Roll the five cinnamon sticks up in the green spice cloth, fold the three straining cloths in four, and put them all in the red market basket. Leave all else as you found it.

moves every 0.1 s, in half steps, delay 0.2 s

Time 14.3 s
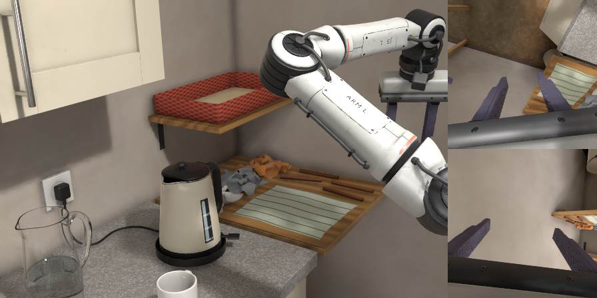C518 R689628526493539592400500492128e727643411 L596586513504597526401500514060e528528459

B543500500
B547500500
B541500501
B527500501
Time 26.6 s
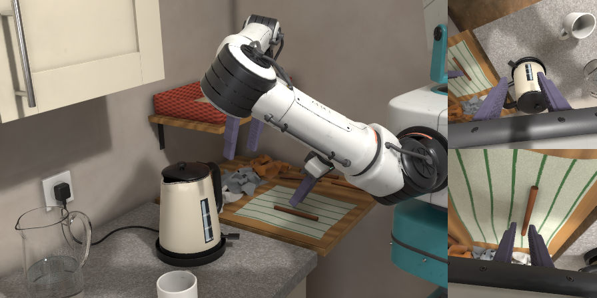C518 R549651594458585532440500420024e636638560 L508586519482597519427500432060e508528432

R556500547
R558500550502500499506
R562500555
R564502555
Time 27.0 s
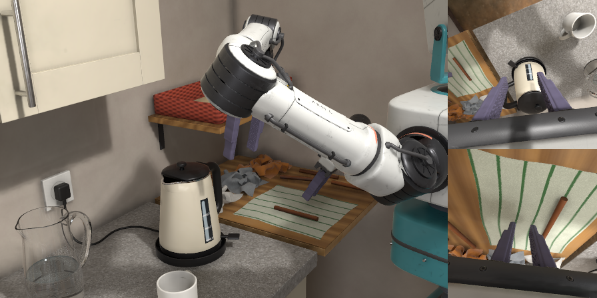C518 R560651604458585532440500420030e644639564 L508586519482597519427500432060e508528432

R566500557
R566500557500500500503
R564500555
R563502554
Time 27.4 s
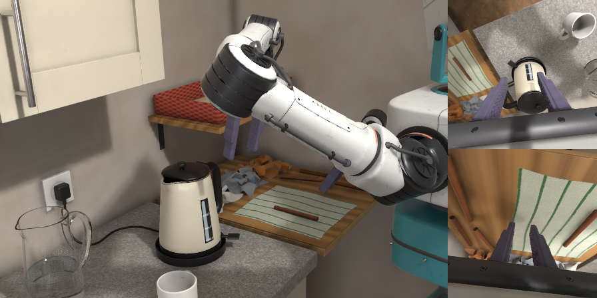C518 R574651616458585532440500420033e655638568 L508586519482597519427500432060e508528432

R559500551
R555500549
R548500545
R542504539500502500503
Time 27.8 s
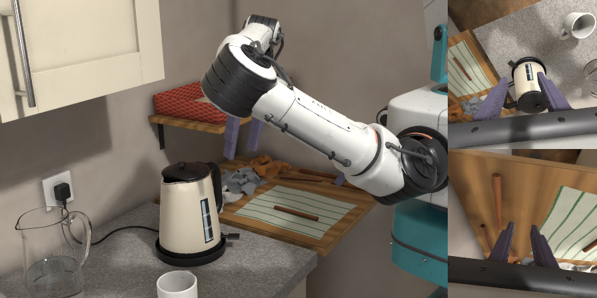C518 R588651628458585532441500420033e666637570 L508586519482597519427500432060e508528432

R528522530e514502493
R515540519
R506536508
R502522503
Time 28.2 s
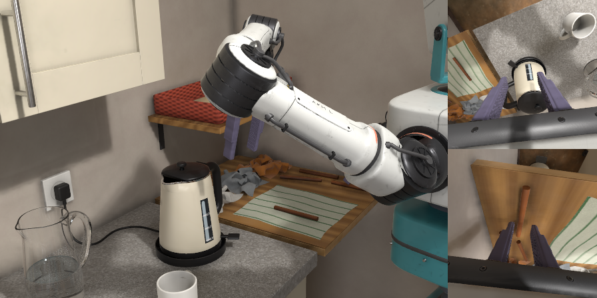C518 R596654636458585532440500420036e671635571 L509586519482597519427500432060e508528432

R500510500
hold
hold
R500500500500500500497
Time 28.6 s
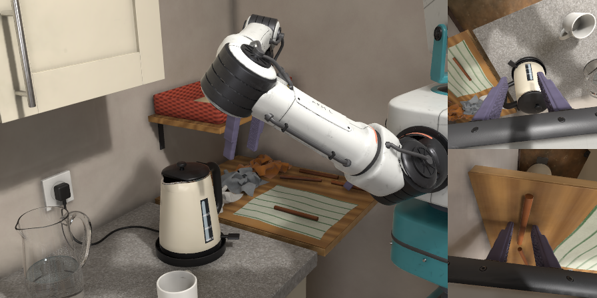C518 R596658636458585532440500420036e673636569 L508586519482597519427500432060e508528432

hold
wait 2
R500500500500500500497
hold
R500500500500500500497
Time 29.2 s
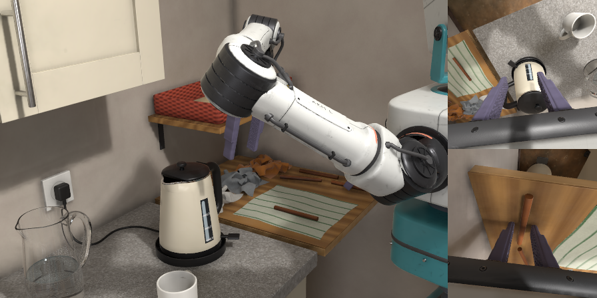C518 R596658636458585532440500420033e673636569 L508586519482597519427500432060e508528432

hold
R500500500500500500497
hold
R500500500500500500497
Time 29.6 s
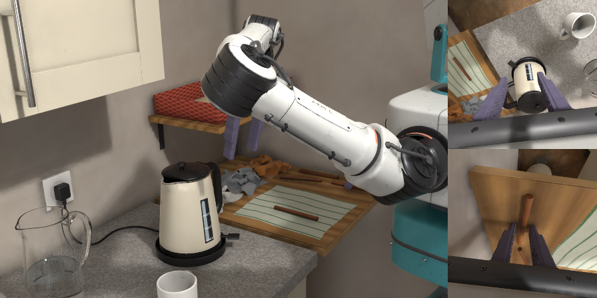C518 R596658636458585532440500420028e673636569 L508586519482597519427500432060e508528432

hold
R500500500500500500497
hold
R500500500500500500497
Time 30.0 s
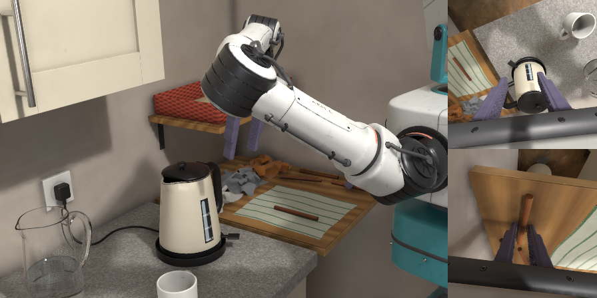C518 R596658636458585532440500420022e673636569 L508586519482597519427500432060e508528432

hold
R500500500500500500497
hold
R500500500500500500497
